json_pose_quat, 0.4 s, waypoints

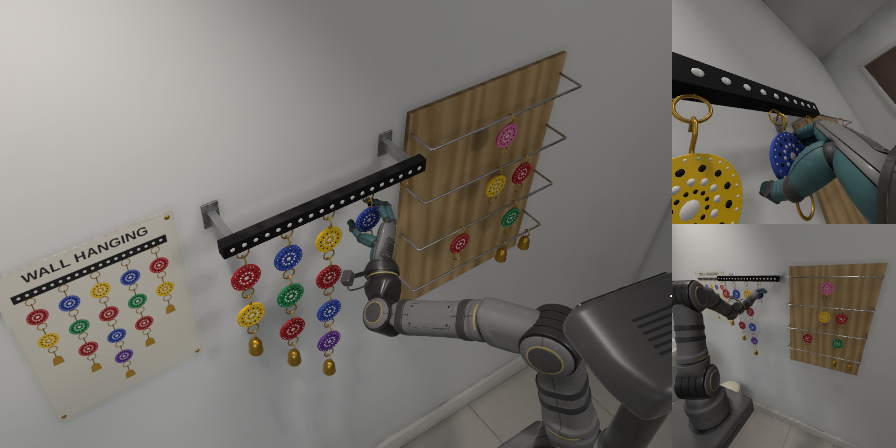R 577 78 1271, 100 -1 -4, 2 -79 61, 39, tips 12 12 105, 18 65 105, 3 63 105. Base. Camera -203 653 2167, 60 -40 -69, -55 -84 1
{"arm": {"position": [0.577, 0.078, 1.271], "rotation": [0.227, 0.683, 0.229, 0.655], "gripper": 0.039, "thumb": [0.012, 0.012, 0.105], "index": [0.018, 0.065, 0.105], "middle": [0.003, 0.063, 0.105]}, "base": [0.000, 0.000, 0.000]}

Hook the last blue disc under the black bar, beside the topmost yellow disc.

{"arm": {"position": [0.583, 0.078, 1.260], "rotation": [0.226, 0.683, 0.230, 0.656], "gripper": 0.036, "thumb": [0.013, 0.014, 0.105], "index": [0.018, 0.064, 0.105]}}
